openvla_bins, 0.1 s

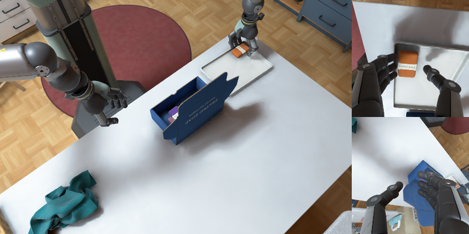R -185 -15 917, 36 36 86, 11 -93 35, 32, tips 0 -25 145, 23 24 146, 0 24 146, -23 24 147. L 284 -295 1265, 4 48 88, 63 66 -40, 58, tips 0 38 145, 23 -38 147, 0 -37 147, -23 -37 147. Base. Camera 1841, -4 -48 -88

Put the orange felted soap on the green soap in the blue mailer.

128 128 128 128 128 128 65 128 128 128 128 128 128 128 128 128 128 128 128 130 130 127 128 128 128 116 128 128 128 128 128 128 128 128 128 128 128 128 128 128 128
